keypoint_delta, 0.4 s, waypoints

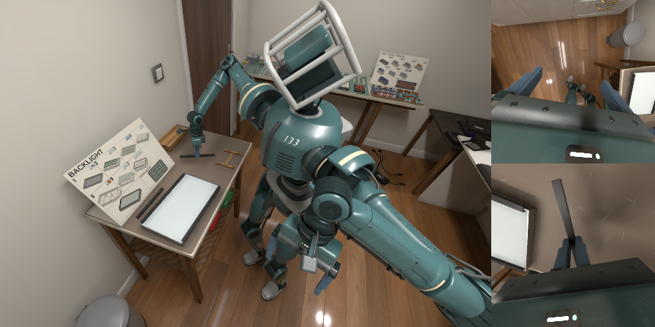R -215 806 899, -1 99 -15, -18 15 97, 11. L 132 498 191, -14 97 -20, -79 1 61, 110. Base. Camera 884, 4 69 72, 100 -5 0

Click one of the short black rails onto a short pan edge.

R548502403475497499499496476 L500500500
